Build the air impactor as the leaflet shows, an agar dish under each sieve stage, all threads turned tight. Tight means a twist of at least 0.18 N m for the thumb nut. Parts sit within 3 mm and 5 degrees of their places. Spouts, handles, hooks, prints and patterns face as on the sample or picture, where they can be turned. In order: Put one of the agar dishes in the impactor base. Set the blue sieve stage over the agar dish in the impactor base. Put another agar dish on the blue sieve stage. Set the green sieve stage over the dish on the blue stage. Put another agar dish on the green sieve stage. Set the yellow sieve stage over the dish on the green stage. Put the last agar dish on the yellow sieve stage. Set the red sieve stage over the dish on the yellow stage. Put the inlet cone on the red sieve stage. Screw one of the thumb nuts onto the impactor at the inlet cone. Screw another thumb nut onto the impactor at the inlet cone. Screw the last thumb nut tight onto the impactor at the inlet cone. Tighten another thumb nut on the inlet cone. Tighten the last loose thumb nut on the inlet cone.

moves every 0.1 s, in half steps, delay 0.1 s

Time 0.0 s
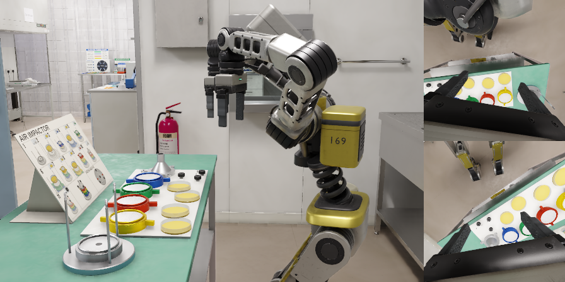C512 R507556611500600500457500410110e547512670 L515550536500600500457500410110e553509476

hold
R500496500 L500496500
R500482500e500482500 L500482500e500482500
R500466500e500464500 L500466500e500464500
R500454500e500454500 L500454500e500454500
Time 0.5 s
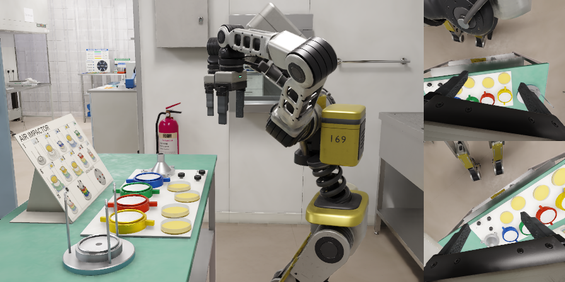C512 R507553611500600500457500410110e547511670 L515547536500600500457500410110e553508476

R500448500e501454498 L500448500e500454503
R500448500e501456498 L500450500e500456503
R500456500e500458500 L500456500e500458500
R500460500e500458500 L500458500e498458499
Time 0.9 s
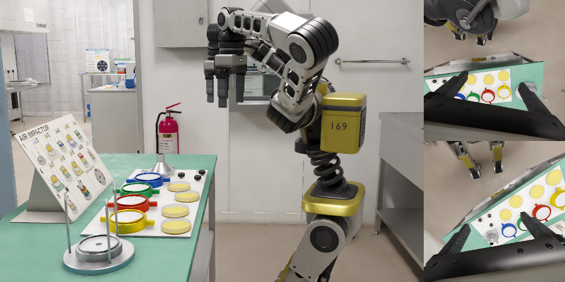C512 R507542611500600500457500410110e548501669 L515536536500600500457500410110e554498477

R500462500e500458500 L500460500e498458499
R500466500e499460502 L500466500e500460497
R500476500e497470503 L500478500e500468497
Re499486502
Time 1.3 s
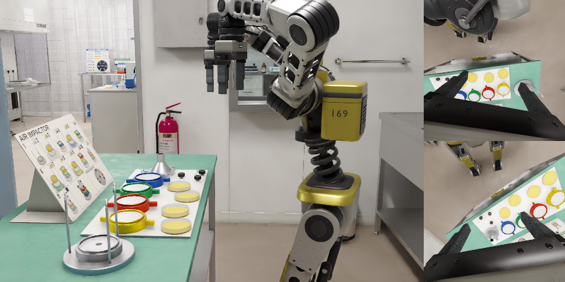C512 R507534611500600500457500410110e548492669 L515528536499600500457500410110e553489477

hold
R500500500
hold
hold
hold
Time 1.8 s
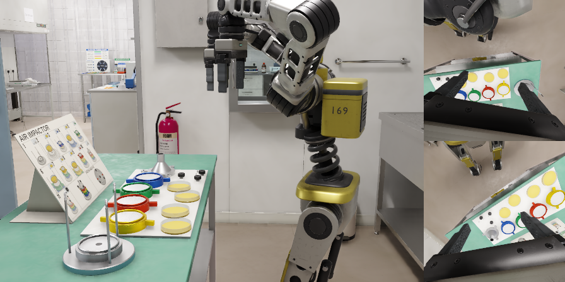C512 R507534611500600500457500410110e547490670 L515528536500600500457500410110e553487476

B502500497
B504500493
B507500489
B508500487
B509500486
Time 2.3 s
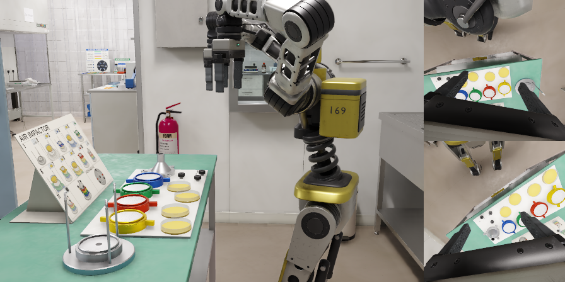C512 R507534613500600500455500411110e548490671 L513528538499600500455500411110e550487478

B509500486
B509500486
B508500488
B506500491
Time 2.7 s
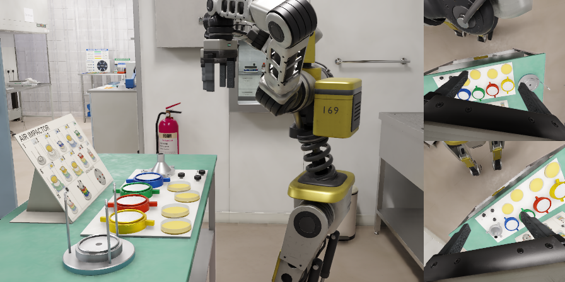C512 R504534619500600500451500413110e548490675 L507528544500600500451500413110e541487482

B503500495
hold
B500500499
B501500498
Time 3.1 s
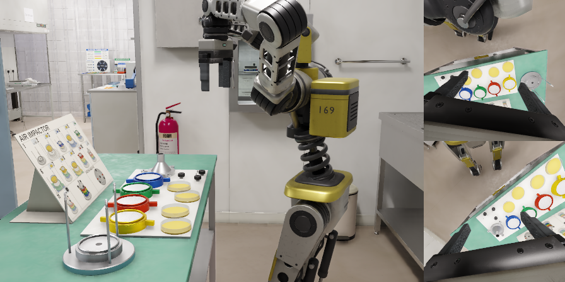C512 R504534620500600500450500414110e548490676 L505528545500600500450500413110e539487483

B503500497
B504500495
B504500494
B504500493
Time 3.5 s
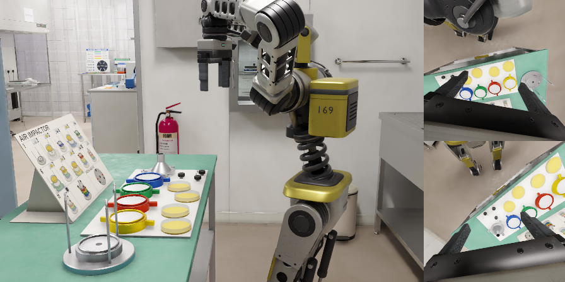C512 R503534622500600500449500414110e548490677 L504528547500600500449500414110e536487484

B504500493
B505500492
B505500492
B505500492
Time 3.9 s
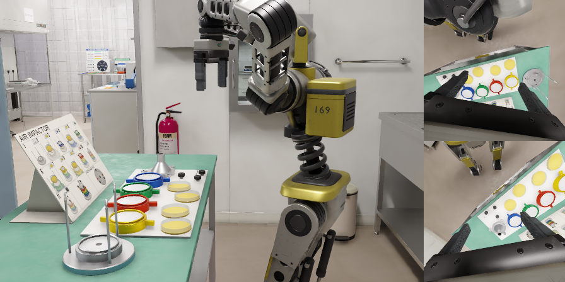C512 R502534624500600500447500415110e549490678 L502528549500600500447500415110e533487485

B505500492
B505500493
B504500494
B503500494
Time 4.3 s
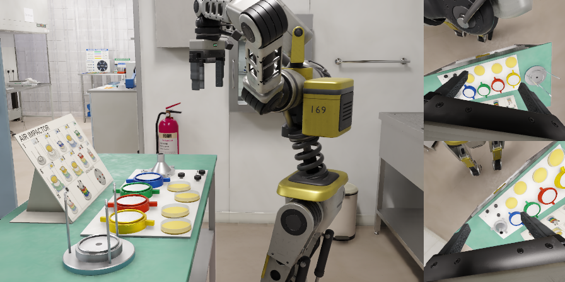C512 R501534627500600500445500416110e549490680 L499528552500600500445500416110e529487488

B503500495
B502500497
hold
hold
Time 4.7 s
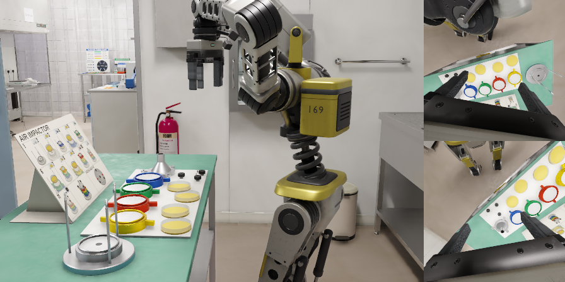C512 R501534629500600500444500417110e549490681 L498528554500600500444500417110e527487489

hold
hold
hold
R513500519500506500500 L488520498500480500500e483510496
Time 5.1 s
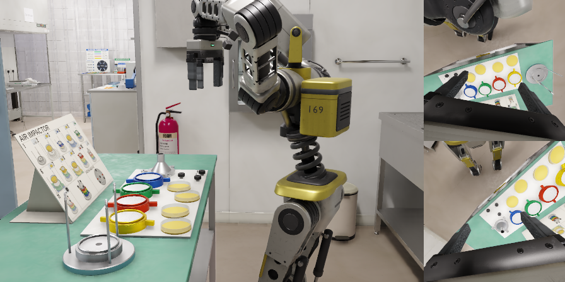C512 R501534629500600500444500417110e549490681 L498528554500600500444500417110e527487489

R528500539500514500500 L476540498500458500500e478512495
R544500560500522500500 L463562498500438500500e490500502
R555500574500526500500 L456574497500424500500e485502503
R562500582500530500500 L454582496500418500500e481496507
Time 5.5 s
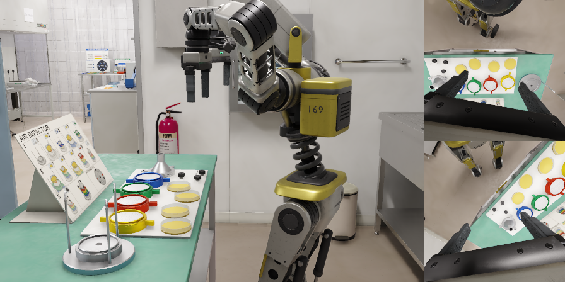C512 R509534641500600500432499426110e560490691 L490540553500600500484500401110e523488489

R560500584501530498500 L454584493500418500500e484488513
R560500584501530498500 L459578490499422502500e478498508
R562500585500530500500 L466572488499430502500e476500506
R562500585500530500500 L472568484499434502500
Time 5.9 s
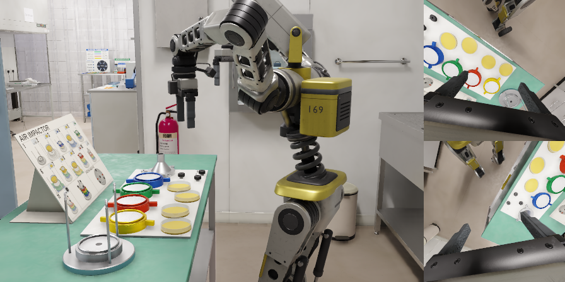C512 R521534657500600500419500441110e573493700 L483555551500600500534500406110e519487490

R562498585501532498500 L476568482499432502500
R562498585501532498500 L477576478499426502500
R560500584501530498500e584532518 L479580472500424500500
R560500584501530498500e581532512 L485572472502432501500e478486523
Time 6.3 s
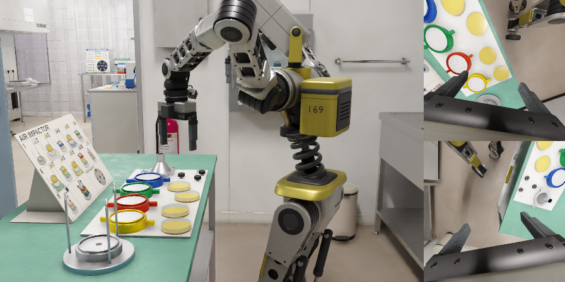C512 R534534675500600500408500462110e592500708 L477571547501600500577499436110e515485494

R560500584500530500500e576538509 L489562473500440503500
R560500584500530500500e569540505 L493566471499434502500
R557500579501528498500e560536500 L494576464499424502494
R546498564501522498500e547526497 L497582456499418502500
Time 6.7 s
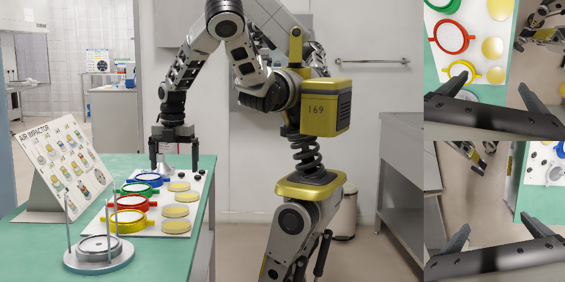C512 R547534693500600499401500483110e609508710 L475586541500600500598500482110e509483498

R534500547501518498500e535514495 L500584453500416500495
R518500525e519502495 L503580453500422500500
L505572457499430502500
R500500500500500500500 L504558470499450502500
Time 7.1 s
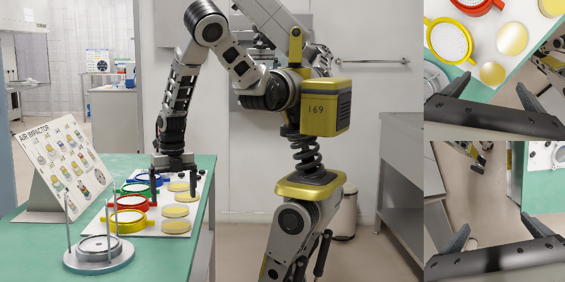C512 R553534702500600500400500494110e617511710 L475604531500600500592500539099e499486501

R500500500 L504542483500472500500
L502522491500488500500
hold
hold
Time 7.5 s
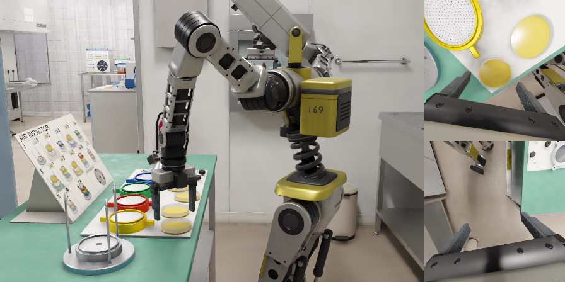C512 R553534702500600500400500494110e617511709 L476611528500600500583500556099e494492500

hold
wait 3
L500514500
L502526501
L503530503
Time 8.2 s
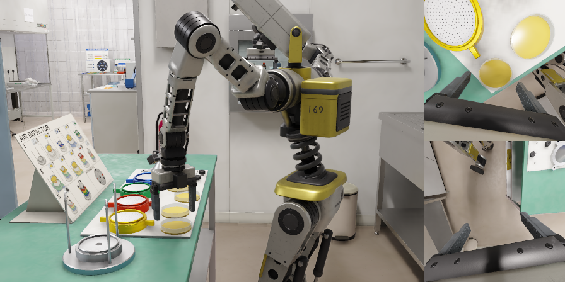C512 R553534702500600500400500494110e617511709 L476612528500600500583500556099e493493499

L502526501
L502522501
L500520500
L500512500
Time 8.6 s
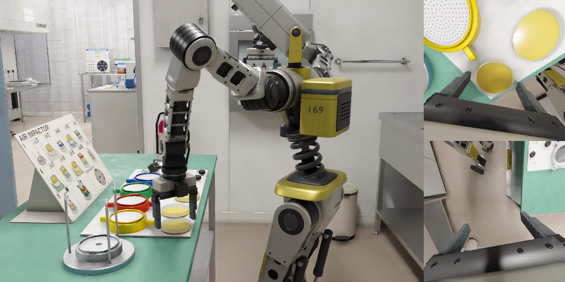C512 R553534702500600500400500494110e617511709 L476618528500600500583500556099e491500497

hold
hold
L500500500500498500484
hold
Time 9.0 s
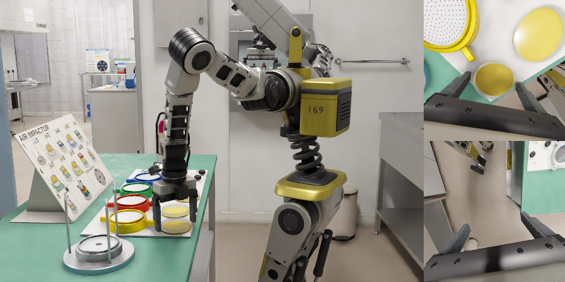C512 R553534702500600500400500494110e617511709 L476620528500600500583500556099e491502496

hold
hold
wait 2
L500478500500500500497
L500454500
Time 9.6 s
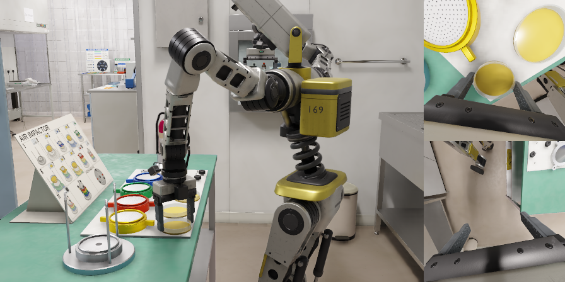C512 R553534702500600500400500494110e617511709 L476619528500600500582500557084e491502496

L497426497
L491410492
L477406481
L466410469
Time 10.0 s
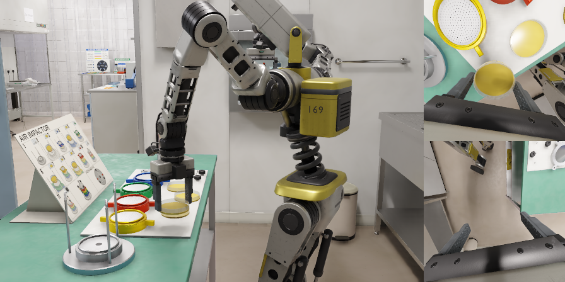C512 R553534702500600500400500494110e617511709 L474600526500600500582500557084e502483502

L458414465
L457416464
L452420460e552512465
L447430454e534522466
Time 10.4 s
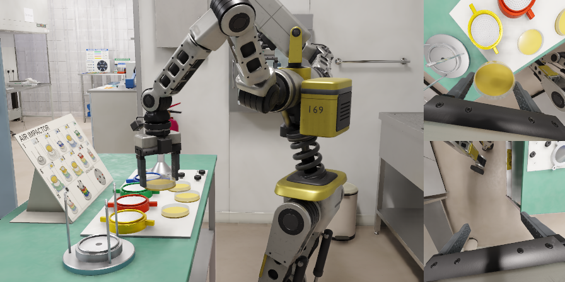C512 R553534702500600500400500494110e617511709 L466584519500600500582500557084e514480498

L438450446
L429468438
L423484436
L423496433
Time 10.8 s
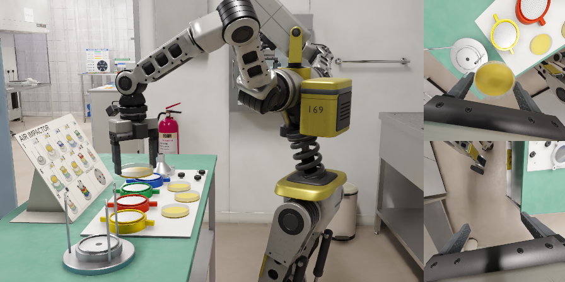C512 R553534702500600500400500494110e617511709 L452574506500600500582500557084e516486492

L423502433
L427504437
L446508452
L466514469
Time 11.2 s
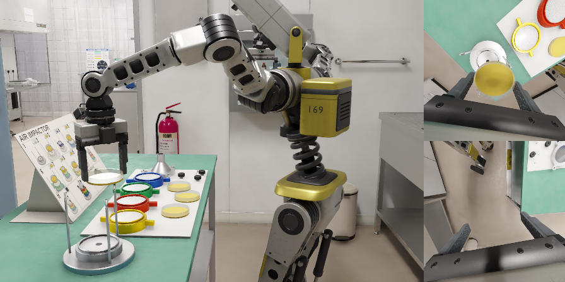C512 R553534702500600500400500494110e617511709 L436574493500600500582499557084e506495490

L483510486
L494502495
hold
L500500500
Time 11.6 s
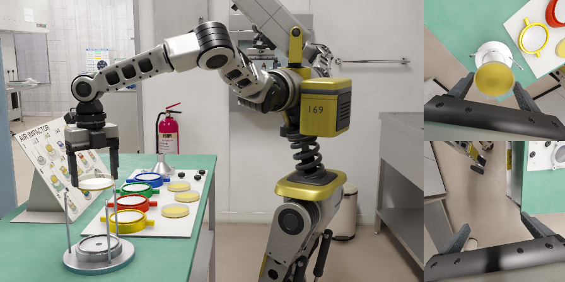C512 R553534702500600500400500494110e617511709 L433576490500600500582500557084e502499490

hold
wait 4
L500524500
L500552500
L498582499
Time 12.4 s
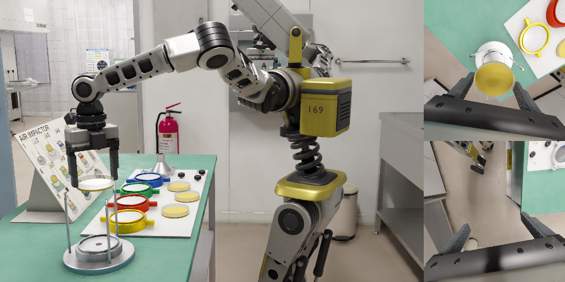C512 R553534702500600500400500494110e617511709 L433578490500600500582500557084e502500489

L498600499
L498608499
L498602499
L498580499
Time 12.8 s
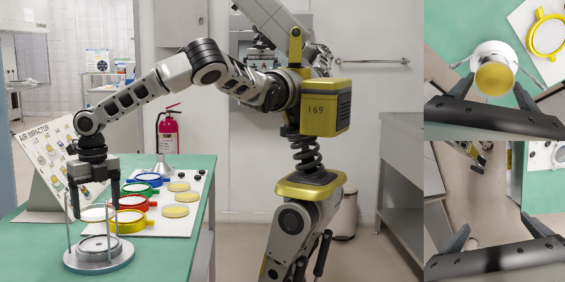C512 R553534702500600500400500494110e617511709 L433601490500600500582500557084e495512488

L500554500
L500534500
L500522500
L500512500
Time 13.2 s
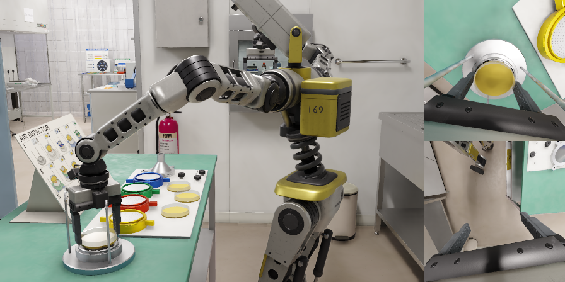C512 R553534702500600500400500494110e617511709 L433611490500600500582500557084e493517488

hold
hold
L500500500500500500513
hold
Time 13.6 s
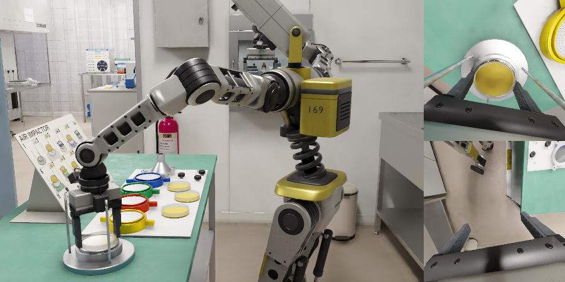C512 R553534702500600500400500494110e617511709 L433613490500600500582500557095e493518488

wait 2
L499498502
L499482502
L500462500
L500438500
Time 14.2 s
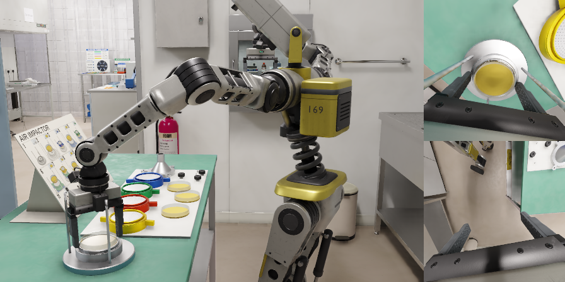C512 R553534702500600500400500494110e617511709 L433611490500600500582500557097e493517488

L500422500
L500412500
L500410500
L500412500
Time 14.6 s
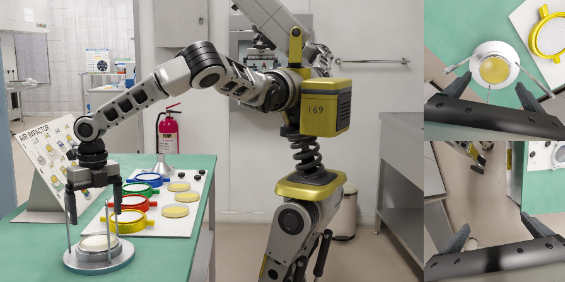C512 R553534702500600500400500494110e617511709 L433596490500600500582500557097e497508488

L500418500
L500434500
L500452500
L500476500
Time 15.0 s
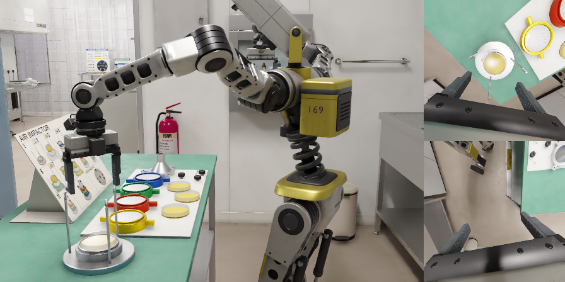C512 R553534702500600500400500494110e617511709 L433578490500600500582500557097e501500489

L500492500
hold
hold
Le501508496
Le504522485
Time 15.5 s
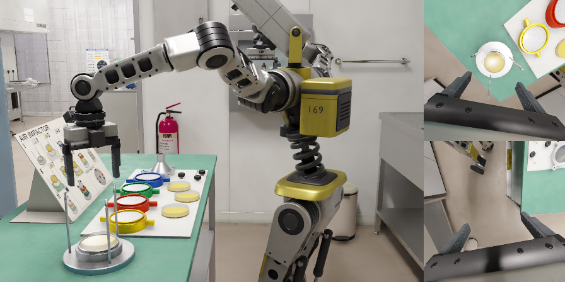C512 R553534702500600500400500494110e617511709 L433575490500600500582500557097e502499490

Le508534478
Le508538478
Le507540480
Le504540483
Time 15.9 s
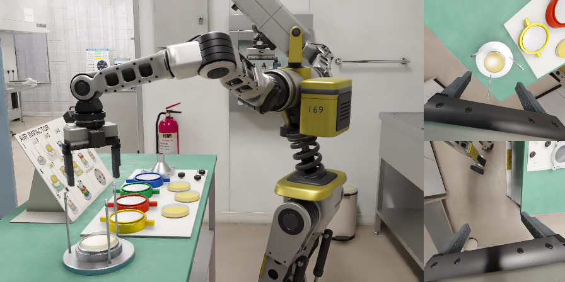C512 R553534702500600500400500494110e617511709 L433575490500600500582500557097e503505486

Le504538485
Le502536488
Le500534490
Le499534492
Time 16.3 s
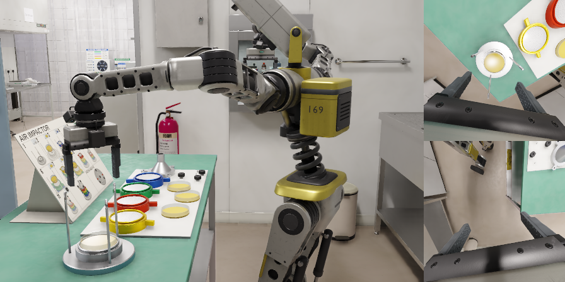C512 R553534702500600500400500494110e617511709 L433575490500600500582500557097e504513483

Le501532493
Le499530494
Le498528496
Le497526497
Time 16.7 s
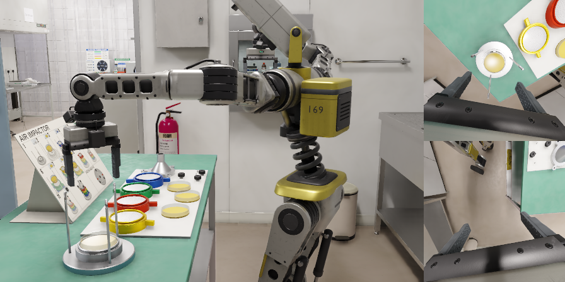C512 R553534702500600500400500494110e617511709 L433575490500600500582500557097e505520481

Le500526497
L500500500e500526497
Le498520499
hold
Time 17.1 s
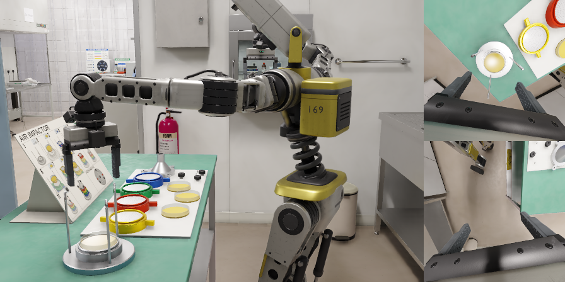C512 R553534702500600500400500494110e617511709 L433575490500600500582500557097e504526480

hold
hold
L502500523500508500500
L504500548500516500500
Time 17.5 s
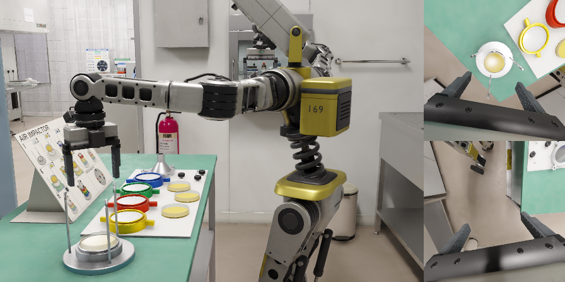C512 R553534702500600500400500494110e617511710 L433575490500600500582500557097e504527480

L507500576501524498500
L510500594501530498500
L510500604500534500500
L510502604500534500500
